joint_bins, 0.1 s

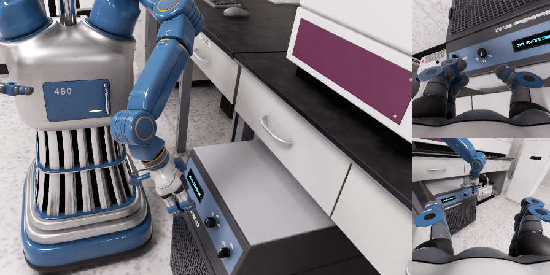R joints 58 53 4 137 86 67 -118, 343 -177 754, 70 71 -7, 71 -70 4, 115, tips 0 -72 116, 15 70 117, -15 70 117. L joints 15 85 32 64 82 -76 -142, 591 196 599, 9 52 -85, -96 27 6, 43, tips 0 34 116, 15 -32 117, -15 -32 118. Torso joints 41. Camera 1197 -39 1170, -77 35 -53, 36 93 10

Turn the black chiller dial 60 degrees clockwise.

done
